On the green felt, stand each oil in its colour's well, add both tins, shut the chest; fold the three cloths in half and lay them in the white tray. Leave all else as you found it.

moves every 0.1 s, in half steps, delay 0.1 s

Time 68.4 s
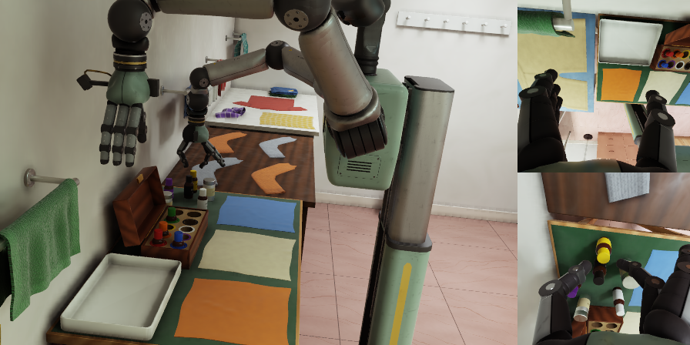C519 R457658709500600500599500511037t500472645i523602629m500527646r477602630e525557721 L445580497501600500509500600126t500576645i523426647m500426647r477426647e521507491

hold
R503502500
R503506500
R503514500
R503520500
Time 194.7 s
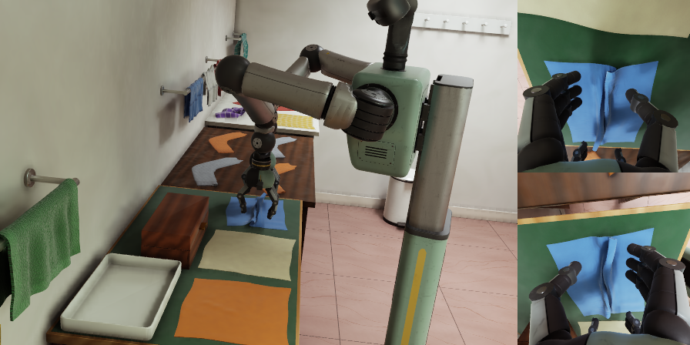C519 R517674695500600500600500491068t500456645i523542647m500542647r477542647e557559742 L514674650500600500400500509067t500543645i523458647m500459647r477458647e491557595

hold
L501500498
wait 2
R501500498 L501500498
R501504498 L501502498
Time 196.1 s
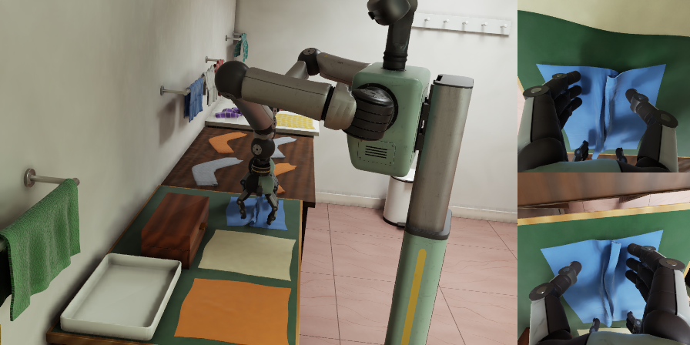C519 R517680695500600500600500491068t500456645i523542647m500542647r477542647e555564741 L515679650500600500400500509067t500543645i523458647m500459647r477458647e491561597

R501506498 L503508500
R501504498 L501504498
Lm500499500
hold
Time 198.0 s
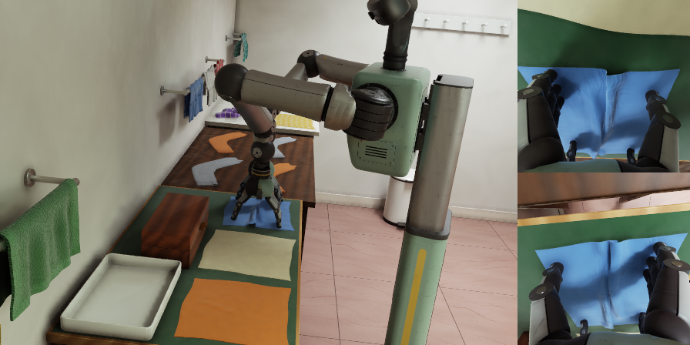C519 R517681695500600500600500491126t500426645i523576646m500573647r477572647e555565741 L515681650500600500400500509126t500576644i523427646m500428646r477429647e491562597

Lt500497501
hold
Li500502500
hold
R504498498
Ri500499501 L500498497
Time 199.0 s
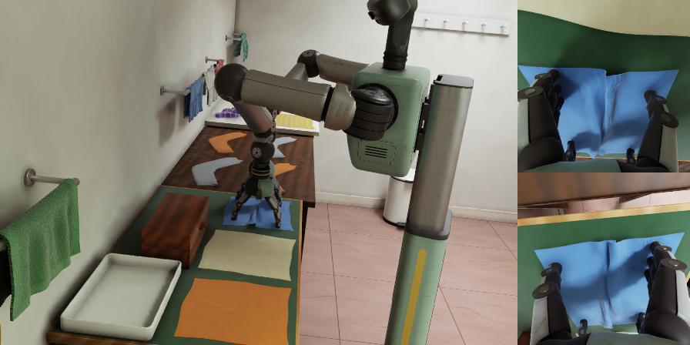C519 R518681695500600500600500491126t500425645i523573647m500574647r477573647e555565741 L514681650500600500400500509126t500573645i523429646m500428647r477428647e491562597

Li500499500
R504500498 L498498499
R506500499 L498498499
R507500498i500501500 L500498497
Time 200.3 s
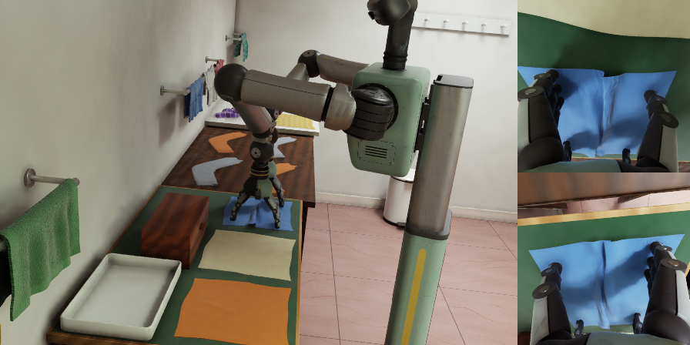C519 R519681695501600500600499491126t500425645i523573647m500574647r477573647e556565742 L514681650500600500400500509126t500573645i523428646m500428647r477428647e491562596

hold
R501496498 L501496498
R498494499i500501500 L500494500
R498490499 L502492501
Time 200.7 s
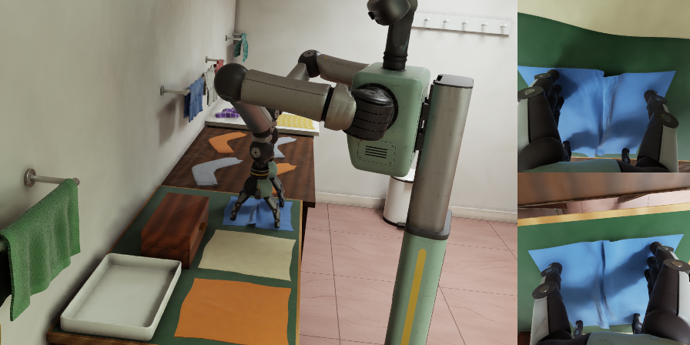C519 R519681695500600500600500491126t500425645i523574646m500574647r477573647e556565742 L514681650500600500400500509126t500573645i523429646m500428647r477428647e491562596

R497488500i500500501 L503490502
R498488499 L502490501
R498492499 L503494500
Ri500499500
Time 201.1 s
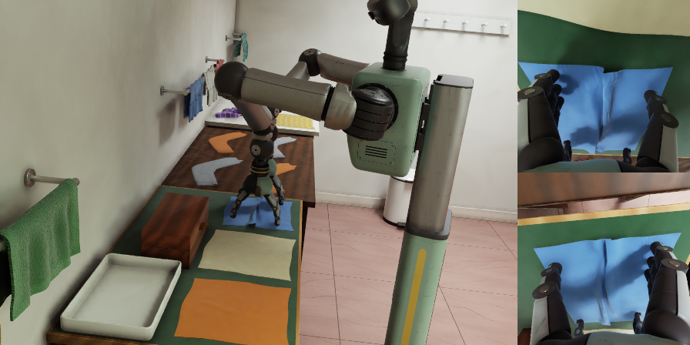C519 R519679695500600500600500491126t500425645i523574647m500574647r477573647e556564742 L514679650500600500400500509126t500573645i523429646m500428647r477428647e491561596

L501498498
hold
R501498498
Rt500502500i500498500m500498500r500498500 Lt500498500i500503500m500502500r500502500
Rt500505500i500495500m500495500r500495500 Lt500494500i500506500m500505500r500506500
Rt500508500i500492500m500492500r500492500 Lt500491500i500509500m500509500r500509500
Rt500510500i500490500m500490500r500490500 Lt500490500i500510500m500510500r500510500
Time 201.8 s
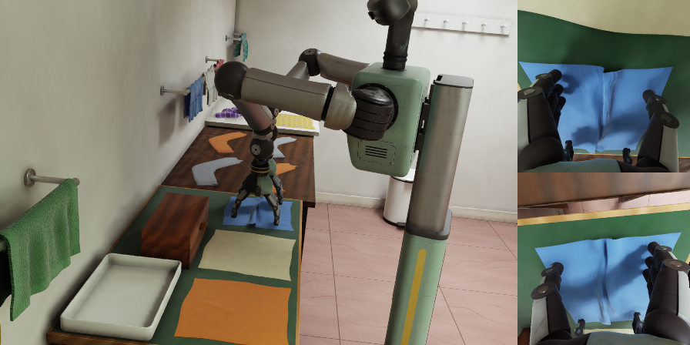C519 R519679695500600500600500491124t500428645i523569647m500570647r477569647e556563742 L514679650500600500400500509120t500569645i523433646m500432647r477433647e491561596

R501498498t500510500i500490500m500490500r500489500 Lt500491500i500511500m500511500r500510500
Rt500508500i500489500m500489500r500489500 Lt500493500i500505500m500504500r500505500
Rt500507500i500496500m500496500r500496500 Lt500494500i500505500m500505500r500505500
Rt500506500i500496500m500496500r500496500 Lt500501500i500502500m500501500r500501500
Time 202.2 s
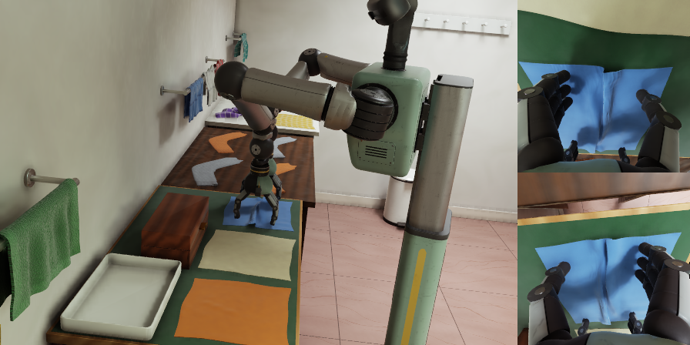C519 R518679695500600500600500491100t500439646i523557647m500557647r477556647e556563742 L514679650500600500400500509100t500559645i523443646m500442647r477443647e491561596

Rt500497500i500499500m500499500r500499500 Lt500498501i500506500m500505500r500505500
Rt500502501i500495500m500495500r500495500 Lt500502499i500501500m500502500r500502500
Rt500499499i500498500m500499500r500499500 Lt500497499m500502500
Rt500504499i500499500m500499500 Lt500497500i500501500m500502500r500502500
Rt500504499i500499500m500499500r500499500 Lt500491501i500504501m500505501r500505501
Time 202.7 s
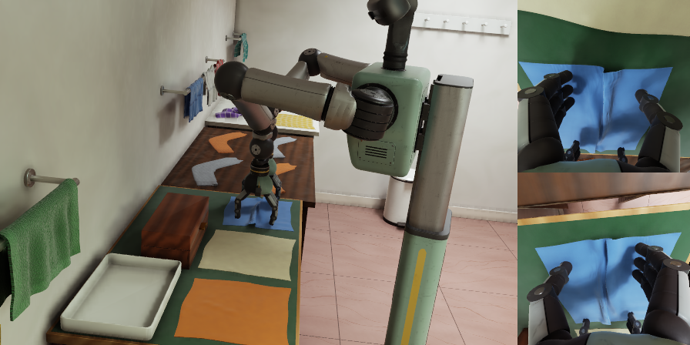C519 R518679695500600500600500491095t500441646i523553647m500554647r477553647e556563742 L514679650500600500400500509095t500558645i523447646m500445647r477446647e491561596

Rt500510500i500495500m500495500r500495500 Lt500498500i500499500m500501500r500499500
Rt500501500i500501500m500500499r500501500 Lm500499500r500499500
Rm500501500r500502500
hold
Lr500499500
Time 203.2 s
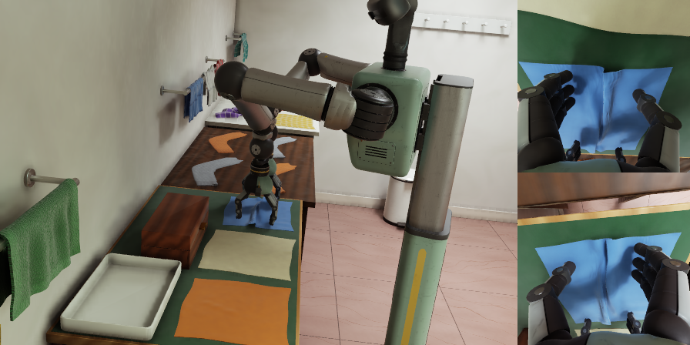C519 R518679695500600500600500491090t500445645i523553647m500553647r477553647e556563742 L514679650500600500400500509091t500555645i523446647m500447647r477447647e491561596

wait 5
R501500498 L501500498
R501502498 L501502498
R501504498e493500492 L501504498
R501506498 L501506498e502502507
R501508498 L501508498
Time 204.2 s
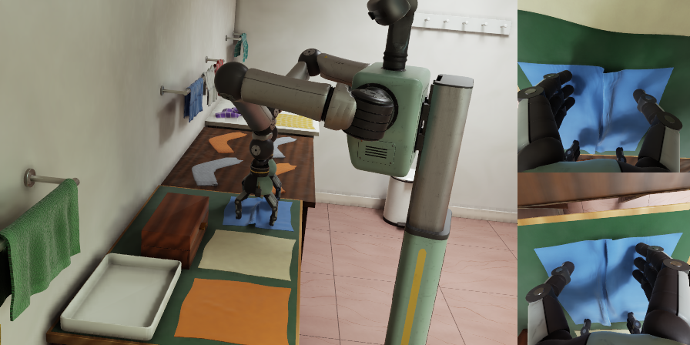C519 R518680695500600500600500491091t500445645i523554647m500554647r477554647e556563741 L514680650500600500400500509091t500555645i523446646m500446647r477446647e491561596

R501508498 L501508498
R501506498
R501504498 L501504498
hold
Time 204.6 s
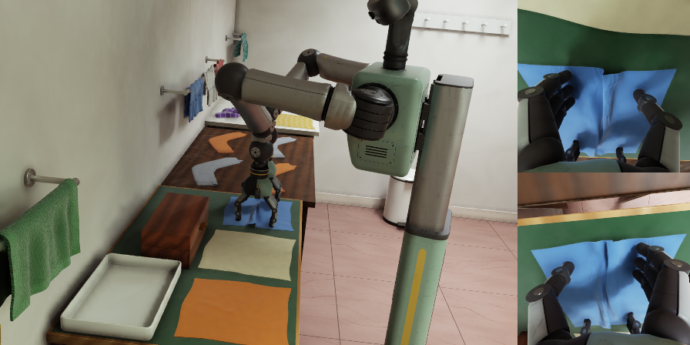C519 R518681695501600500600499491092t500445645i523554647m500554647r477554647e555564741 L514681650500600500400500509091t500555645i523446646m500446647r477446647e491562597

hold
Rt500496500i500503500m500504500r500504500 Lt500504500i500496501m500496500r500496500
Rt500493500i500508500m500508500r500508500 Lt500509500i500492501m500491500r500492500
Rt500490499i500513499m500513499r500513499 L504504498t500514499i500487500m500486499r500487499
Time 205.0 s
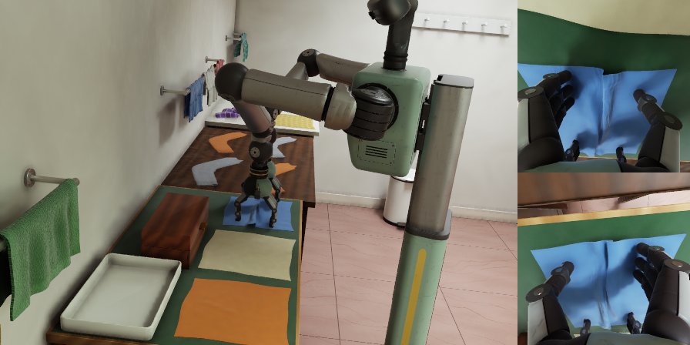C519 R518681695501600500600499491094t500443645i523555647m500555647r477555647e555564741 L513681650501600500400501509094t500556645i523445647m500445647r477445647e491562597

Rt500490500i500517499m500517499r500516499 Lt500516498i500482499m500486499r500486499
Rt500487499i500518498m500515498 Lt500516498i500480498m500489500r500489500
Rt500492501i500517498m500508500r500507500 Lt500513498i500480496m500494500
Rt500494501i500514497m500501501 Lt500507499i500486496
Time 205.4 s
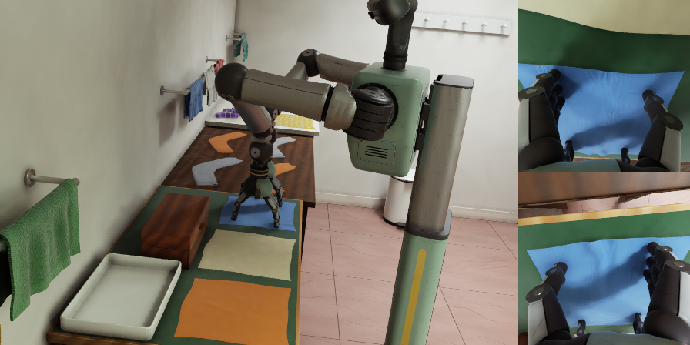C519 R518682695501600500600499491125t500431645i523572646m500573646r477572646e555564741 L514681650500600500400500509126t500572644i523428647m500428646r477429646e491562597

Rt500493499 Lt500501500
Rt500493498i500497502 Lt500497501i500504501
Rt500495498i500492503 Li500508503
Lt500497502i500509503
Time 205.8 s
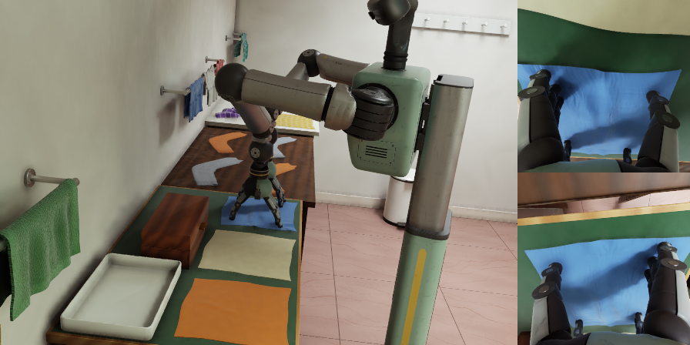C519 R518682695500600500600500491126t500424645i523581645m500574646r477573646e555564741 L514681650501600500400501509126t500576644i523420645m500427646r477428647e491562597

Rt500501500i500493501m500498500 Lt500497502m500501501
Ri500494501 Li500505501
Ri500494501m500498500 Lt500496502i500504501
Rm500498501 Li500504501
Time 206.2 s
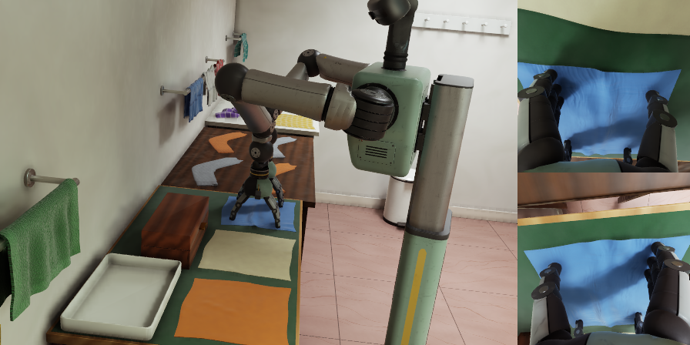C519 R519682695501600500600499491126t500424645i523574646m500573646r477573646e555564741 L514681650500600500400500509126t500575644i523427646m500428647r477428647e491562597

Ri500496502 Li500504501m500501500
Lt500496502
R501502498i500496502 Lt500495502
Lt500495501r500500499
Rt500501500
Lt500495501
Rt500501501 L501504498
hold
Ri500496502 Lr500500501
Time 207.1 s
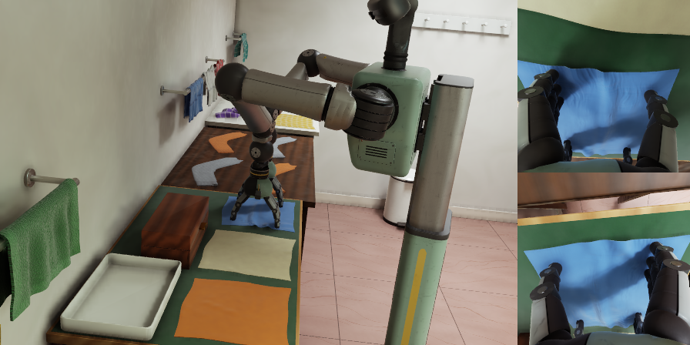C519 R519682695501600500600499491126t500425644i523573646m500573647r477573646e555564741 L514681650500600500400500509126t500573645i523428646m500428646r477428646e491562597

hold
Rt500501500 Lt500497501
hold
R500502500 L502502497i500503502
R500498500m500500501 L502500497m500502501
R501494498 L501496498
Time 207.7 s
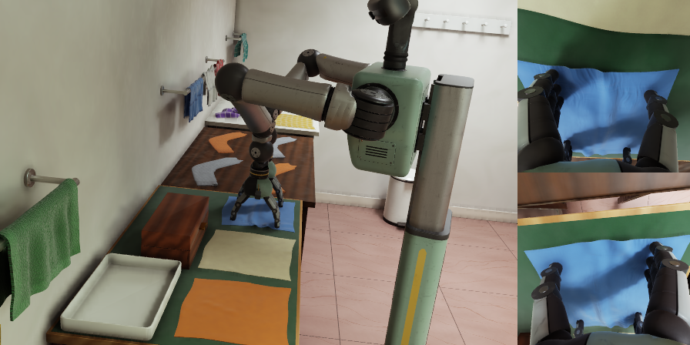C519 R519682695501600500600499491126t500425645i523573647m500573647r477573646e555564741 L514681650500600500400500509126t500573645i523428646m500428646r477428647e491562597

R501490498i500496501m500501500 L501490498t500498501i500503501m500501500
R501484498m500500499 L504486498t500500501
R501482498i500501499 L504484498t500502500i500499500m500499500
R501486498t500499500i500503499 L501486498i500498499m500499500
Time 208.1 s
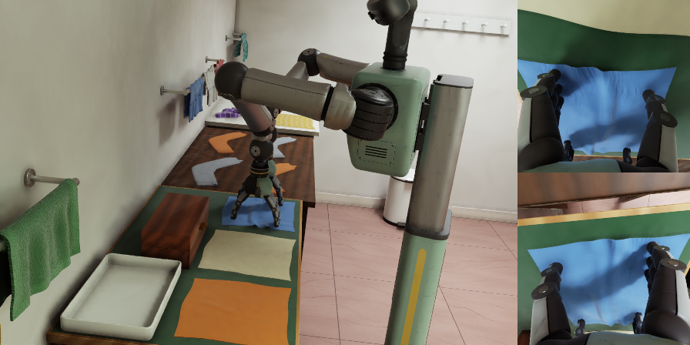C519 R518680695500600500600500491126t500426645i523569648m500573647r477573646e556563741 L514680650500600500400500509124t500571646i523431648m500429647r477428647e491561596

R501490498 L501490498t500502499i500498499
R501494498i500502499 L501494498
hold
L501498498
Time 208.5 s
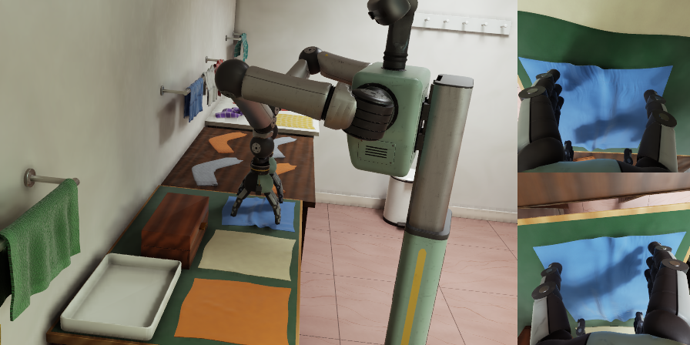C519 R518678695500600500600500491126t500425645i523572647m500573646r477573646e556562742 L514678650500600500400500509126t500573645i523429647m500428647r477428647e491559596

Ri500501500
L501498498
Rt500503500i500496500m500496500r500496500 Lt500496500i500503500m500503500r500503500
Rt500507500i500492500m500492500r500493500 Lt500493500i500506500m500506500r500506500
Rt500510500i500489500m500490500r500490500 Lt500490500i500509500m500509500r500509500
R504498498t500511500i500489500m500490500r500490500 Lt500489500i500510500m500510500r500510500
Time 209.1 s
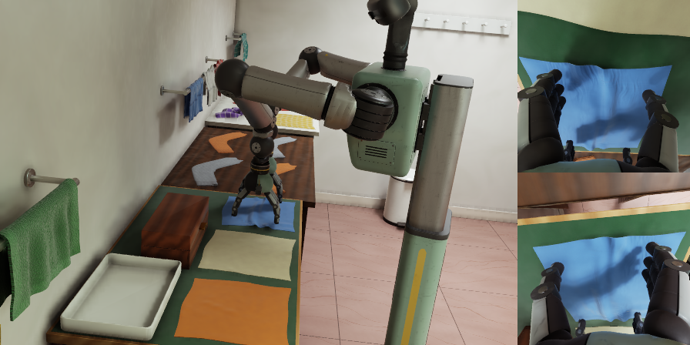C519 R518678695500600500600500491120t500429645i523567647m500567647r477568647e556562742 L514677650500600500400500509118t500569645i523433647m500433647r477433647e491559596

Rt500509500i500489500m500490500r500489500 Lt500491500i500511500m500511500r500511500
R501498498t500508500i500489500m500489500r500489500 Lt500493499i500510499m500510499r500510499
Rt500506499i500489500m500489500r500489500 Lt500495500i500510500m500510500r500510500
Rt500506499i500489500m500488500r500489500 Lt500494500i500511500m500511500r500511500
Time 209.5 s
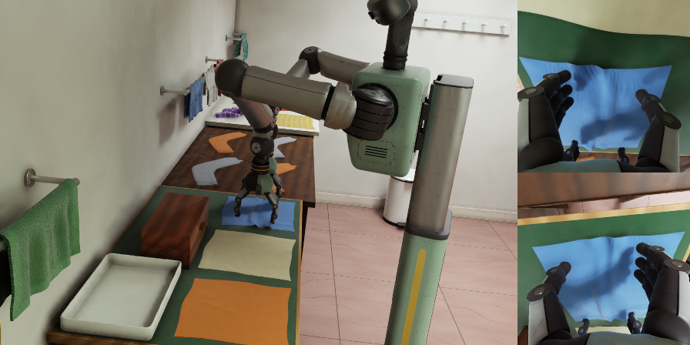C519 R519678695500600500600500491096t500440646i523553647m500554647r477554647e556562742 L514677650500600500400500509095t500559645i523446647m500446647r477446647e491559596

Rt500507499i500489500m500488500r500489500 Lt500493500i500511500m500511500r500511500
Rt500508500i500488500m500488500r500488500 Lt500492500i500511500m500511500r500511500
Rt500509500i500488500m500488500r500488500 Lt500491500i500511500m500511500r500511500
Rt500510500i500488500m500488500r500488500 Lt500491500i500512500m500512500r500512500
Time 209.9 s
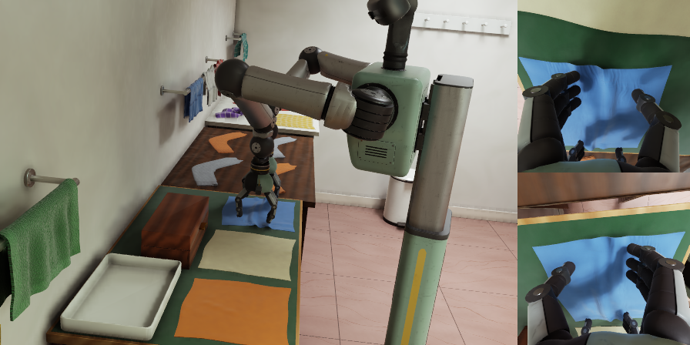C519 R519678695500600500600500491072t500448645i523538647m500539647r477539647e556562742 L514677650500600500400500509073t500551645i523460647m500460647r477460647e491559596

Rt500511500i500488500m500488500r500488500 Lt500490500i500512500m500512500r500512500
Rt500511500i500488500m500488500r500488500 Lt500490500i500512500m500512500r500512500
Rt500510500i500488500m500488500r500488500 Lt500491500i500512500m500512500r500512500
Rt500510500i500494500m500493500r500489500 Lt500490500i500511500m500512500r500512500
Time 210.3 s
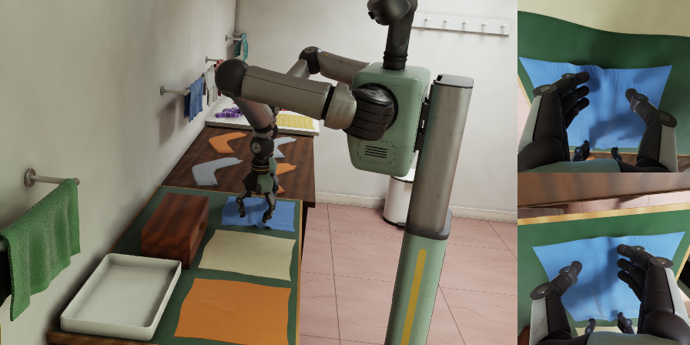C519 R519678695500600500600500491050t500459645i523526647m500526647r477527647e556562742 L514677650500600500400500509052t500542645i523472647m500472647r477472647e491559596

Rt500511500i500494500m500495500r500495500 Lt500489500i500506500m500506500r500506500
Rt500512500m500496500r500496500 Lt500488500i500505500m500505500r500505500
Rt500512500 Lt500487500
Rm500499500r500499500 Li500501500m500501500r500501500
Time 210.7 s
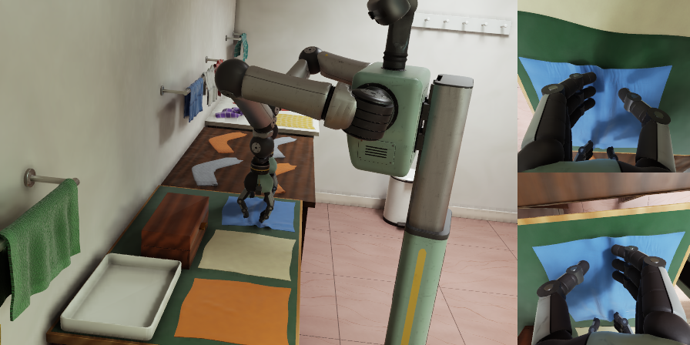C519 R519678695500600500600500491031t500470645i523519647m500519647r477519647e556562742 L514677650500600500400500509032t500530646i523481647m500481647r477481647e491559596

Rt500504499i500497499m500497499r500497499 Lt500495498i500503499m500503499r500503499
Rt500501500i500499500m500499500r500499500 Lt500498500i500500499m500501500r500501500
Rt500504500 Lt500496500
Rt500504499i500499500m500499500r500499500 Lt500495499i500501500m500502500r500502500
Rt500510497i500496499m500496499r500495499 Lt500499500i500499501m500499500r500499500
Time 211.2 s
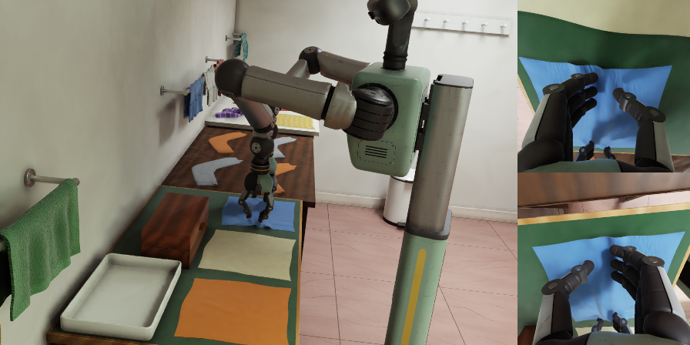C519 R519678695500600500600500491023t500476645i523518647m500518647r477518647e556562742 L514677650500600500400500509022t500523645i523482646m500483647r477482647e491559596

Rt500502500i500501500m500501500r500501500 Lt500499500m500500499r500500499
Ri500501500r500501500 Lm500499500r500499500
L504498498t500499500m500499500
Ri500501500r500501500
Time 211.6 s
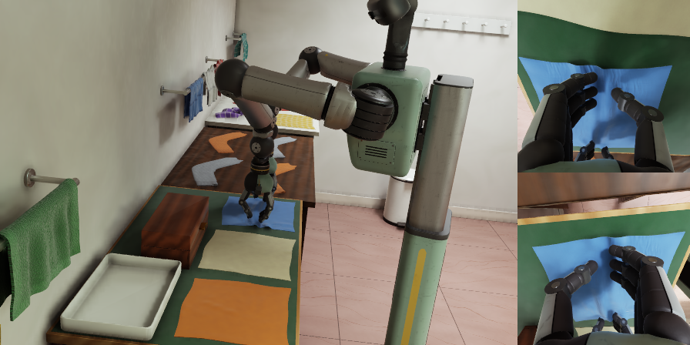C519 R519678695500600500600500491018t500481644i523517646m500517646r477517646e556562742 L514677650500600500400500509020t500521645i523482647m500483646r477483646e491559596

L504500498
hold
R504498498
L502498497
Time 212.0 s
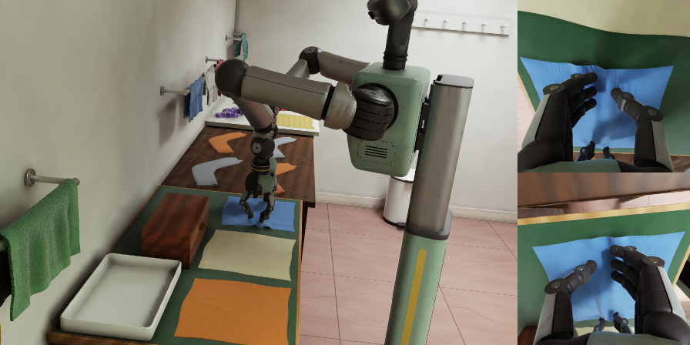C519 R519678695500600500600500491020t500480645i523518646m500518646r477518647e556562742 L514678650500600500400500509020t500520645i523482647m500482646r477482647e491559596

hold
L504498498
hold
hold
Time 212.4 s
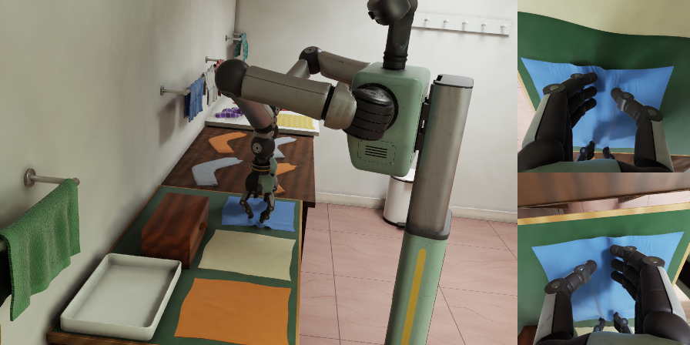C519 R519678695500600500600500491020t500480645i523518646m500518646r477518647e556562742 L515677650500600500400500509020t500520645i523482647m500482646r477482647e491559596

hold
R504500498 L504500498
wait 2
L502498497
hold
L504498498
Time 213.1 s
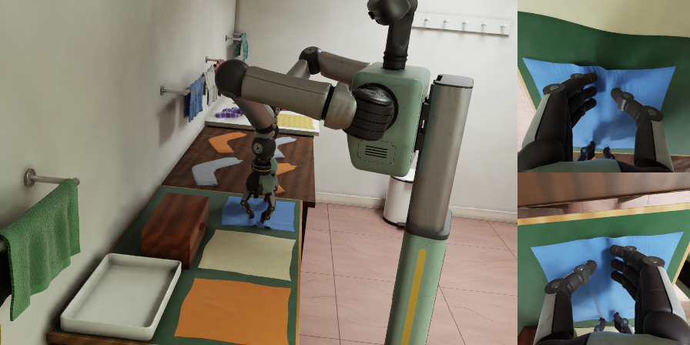C519 R519678695500600500600500491020t500480645i523518646m500518646r477518647e557562742 L515678650500600500400500509020t500520645i523482647m500482646r477482647e491559596

hold
R503498500
R504498498 L502500497
hold
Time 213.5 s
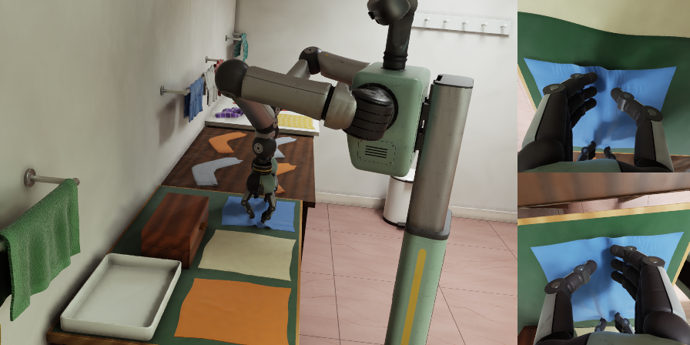C519 R519678695500600500600500491020t500480645i523518646m500518646r477518647e557562742 L516678650500600500400500509020t500520645i523482647m500482646r477482647e491560596

L504498498
L504498498
hold
hold
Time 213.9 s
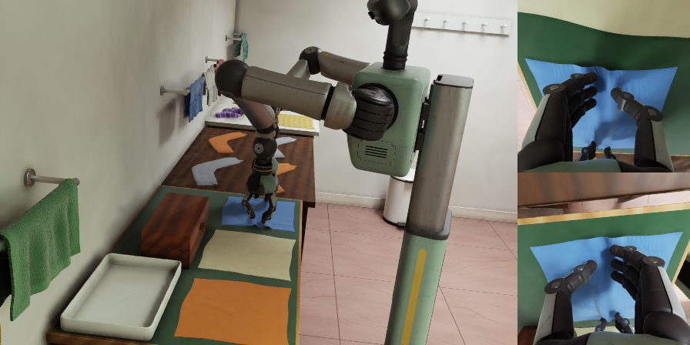C519 R520678695500600500600500491020t500480645i523518646m500518646r477518647e557562742 L516678650500600500400500509020t500520645i523482647m500482646r477482647e491560596

R504498498 L504498498
hold
L504500498
hold
hold
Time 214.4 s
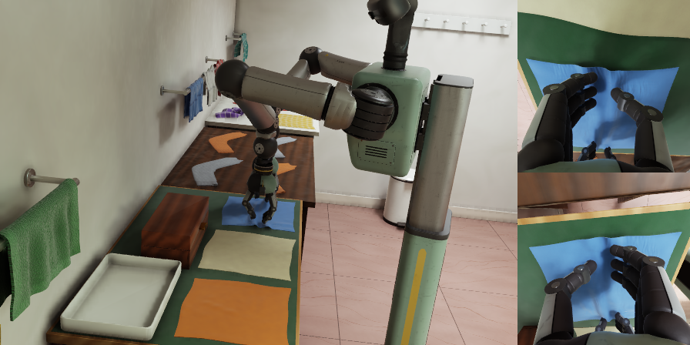C519 R520678695500600500600500491020t500480645i523518646m500518646r477518647e557562742 L517678650500600500400500509020t500520645i523482647m500482646r477482647e491560596

hold
R501500498
R503502500 L502500497
R503504500 L502504497
R501506498 L504508498
R502508497 L503508500
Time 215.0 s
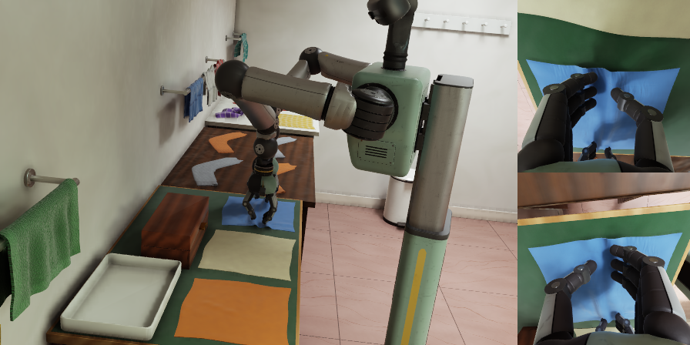C519 R520678695500600500600500491020t500480645i523518646m500518646r477518647e557562742 L517678649500600500400500509020t500520645i523482647m500482646r477482647e491560596

R502508497 L501508498
R501508498 L501508498
R501506498 L504506498
R501504498 L504504498
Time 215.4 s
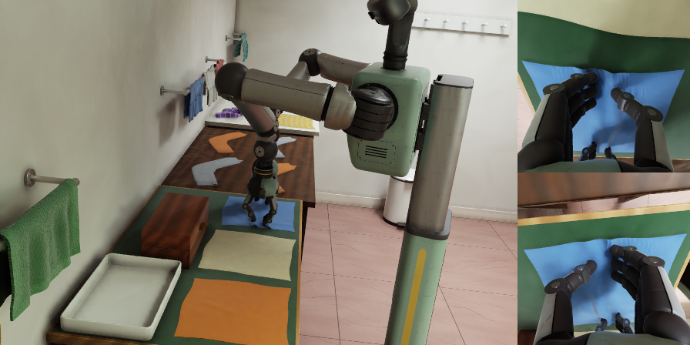C519 R520680695500600500600500491020t500480645i523518646m500518646r477518647e556564742 L517680649500600500400500509020t500520645i523482647m500482646r477482647e491562597

R501502498 L501502498
L501502498
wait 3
Rt500501500i500499500m500499500r500499500 Lt500499500i500501500m500501500r500502500
Rt500505500i500496500m500495500r500495500 Lt500495500i500505500m500505500r500505500
hold
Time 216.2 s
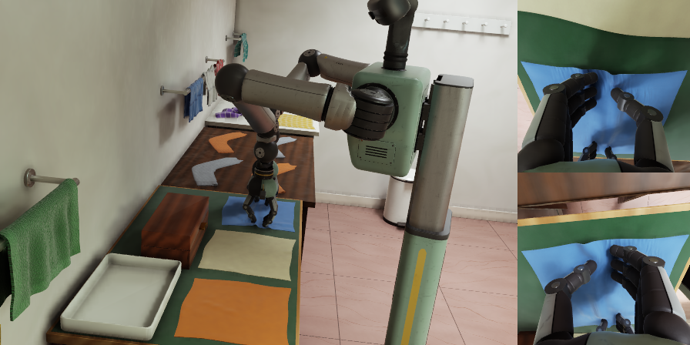C519 R520681695500600500600500491019t500481645i523517646m500518646r477517646e556564742 L517681649500600500400500509019t500520645i523483646m500482646r477483647e491562597

Rt500505500i500496500m500495500r500495500 Li500505500m500505500r500505500
Rt500505500i500496500m500495500r500495500 Lt500495500i500505500m500505500r500505500
Rt500505500i500496500m500495500r500495500 Lt500495500i500505500m500505500r500505500
R501500498t500505500i500496500m500495500r500495500 Lt500495500i500505500m500505500r500506500
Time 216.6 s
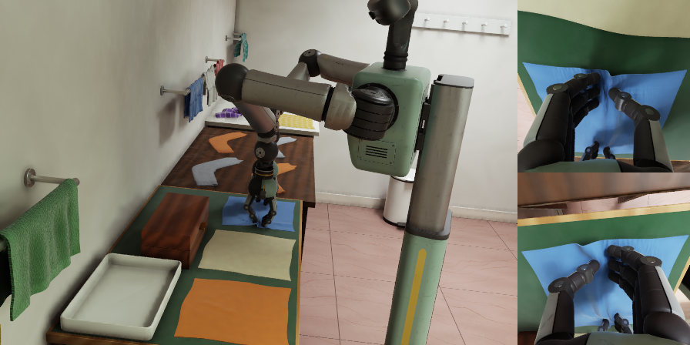C519 R520681695500600500600500491010t500485645i523514646m500513647r477512647e556564742 L517681649500600500400500509011t500516645i523486647m500487647r477487647e491562597

Rt500505500i500495500m500495500r500495500 Lt500494500i500506500m500505500r500506500
Rt500505500m500495500r500495500 Lt500494500i500506500m500505500r500506500
Rt500505500i500495500m500494500r500495500 Lt500494500i500506500m500505500r500506500
Rt500506500i500495500m500494500r500495500 Lt500493500i500506500m500506500r500506500
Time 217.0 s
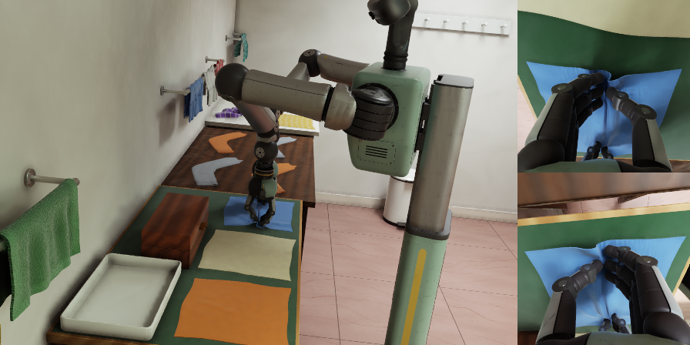C519 R520681695500600500600500491001t500490645i523509647m500508647r477506647e556564742 L517681650500600500400500509001t500512646i523492647m500493647r477494647e491562597

Rt500506500i500495500m500498499r500495500 Lt500498499i500506499m500506499
Rt500507499i500495500 Lt500494498i500503499m500504499r500503499
Rt500502499i500495500 Lt500487494i500505497m500508496r500506497
Rt500506497i500499499m500494498r500498499 Lt500481491i500507496m500511495r500508495
